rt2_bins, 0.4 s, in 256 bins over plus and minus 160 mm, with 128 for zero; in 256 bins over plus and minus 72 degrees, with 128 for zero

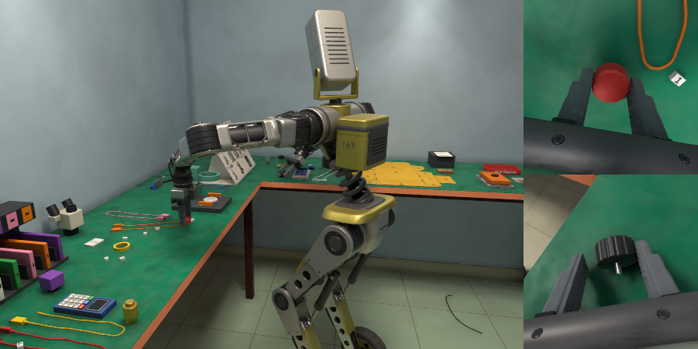R 548 -345 22, 26 72 -64, 94 -34 0, 50. L 382 405 41, 0 0 -100, 50 -87 0, 35. Base. Camera -670 1166 540, 65 -72 -26, -74 -67 -1

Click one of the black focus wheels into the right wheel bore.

0 129 130 128 114 133 128 140 128 128 128 128 128 128 255 128 128 128
